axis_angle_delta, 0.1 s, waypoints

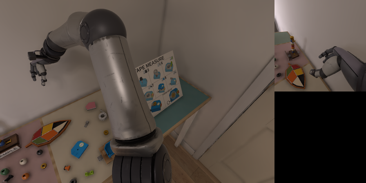R 547 -410 288, 13 46 -88, 95 -31 -2, 30, tips 13 10 104, 13 68 105, 5 37 62, -8 34 55. Base. Head -79 46. Camera 68 -82 654, 14 -68 -72, -98 -20 0

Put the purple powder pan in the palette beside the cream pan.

position: -0.1 0.0 0.0; rotation: 0.31 -0.42 -0.86 0.6; gripper: 3.0; thumb: 0.0 0.0 0.0; index: 0.0 0.0 0.0; middle: 0.0 0.0 -0.1; ring: 0.0 0.0 0.0
base: -3.9 -5.0 -2.5
head: 0.2 0.0
